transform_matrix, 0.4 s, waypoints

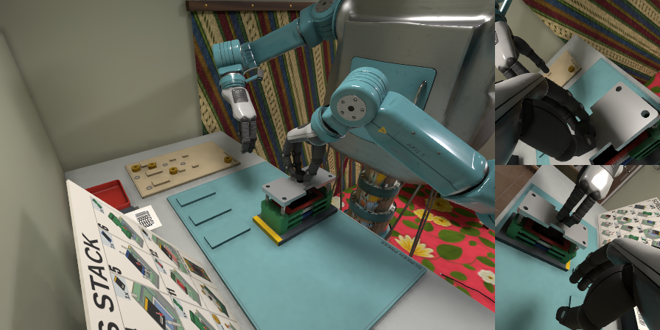R 414 -168 147, 0 0 -100, 34 94 0, 36, tips 15 21 124, 21 72 125, 4 72 125. L 384 2 137, 0 0 -100, 1 100 0, 17, tips 16 -30 124, 24 -62 126, 6 -62 125. Base. Camera 752 323 443, -49 -70 -52, -82 57 0
right matrix: -0.940 0.341 0.002 0.414 0.341 0.940 0.004 -0.168 -0.001 0.004 -1.000 0.147; gripper: 0.036; thumb: 0.015 0.021 0.124; index: 0.021 0.072 0.125; middle: 0.004 0.072 0.125
left matrix: -1.000 0.010 0.004 0.384 0.010 1.000 -0.004 0.002 -0.004 -0.004 -1.000 0.137; gripper: 0.017; thumb: 0.016 -0.030 0.124; index: 0.024 -0.062 0.126; middle: 0.006 -0.062 0.125
base: 0.000 0.000 0.000

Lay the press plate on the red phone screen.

right matrix: -0.940 0.342 0.002 0.414 0.342 0.940 0.003 -0.168 -0.001 0.004 -1.000 0.147; thumb: 0.015 0.022 0.124
left matrix: -1.000 0.027 -0.004 0.383 0.027 1.000 -0.013 0.003 0.003 -0.014 -1.000 0.133; gripper: 0.002; thumb: 0.018 -0.049 0.118; index: 0.022 -0.052 0.123; middle: 0.006 -0.053 0.122
